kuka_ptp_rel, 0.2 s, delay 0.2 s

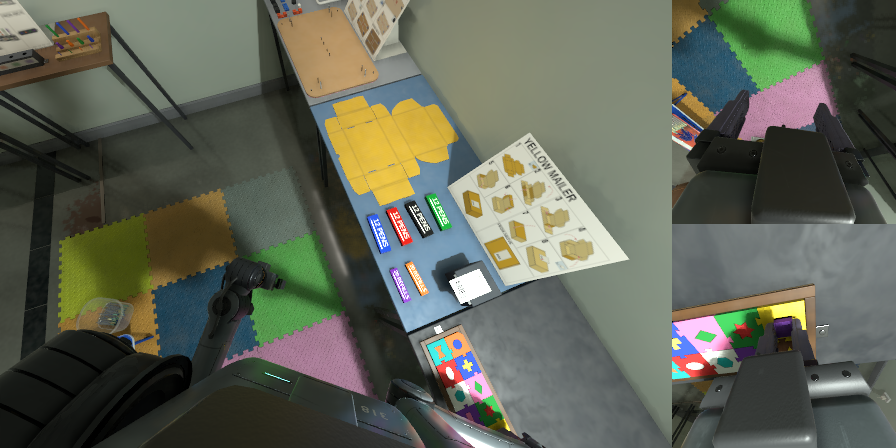R joints -1 -12 95 109 16 -97 -58, -17 -560 37, 0 1 -100, -79 -61 -1, 24. L joints -41 -3 3 131 -6 -90 1, 200 250 59, 0 0 -100, 0 -100 0, 94. Torso joints 490. Base. Camera 210 15 835, 30 9 -95, 29 -96 0

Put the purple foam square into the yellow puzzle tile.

R: PTP_REL {A1 0.11, A2 0.01, A3 0.12, A4 -0.29, A5 -0.02, A6 0.30, A7 -0.11}
R: GRIP(14.0)
